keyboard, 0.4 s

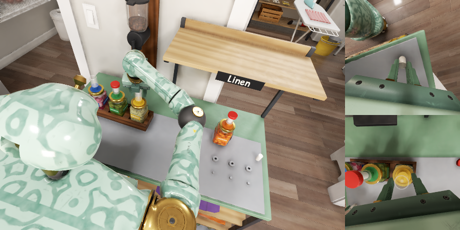R -92 595 631, 1 96 26, 100 0 -4, 47. L -469 751 492, -1 100 1, -66 -1 75, 20. Base. Camera 802, 8 75 65, 99 -11 0

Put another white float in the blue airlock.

R> d10 r33 s21 L> d3 r42 w3 q5 x20
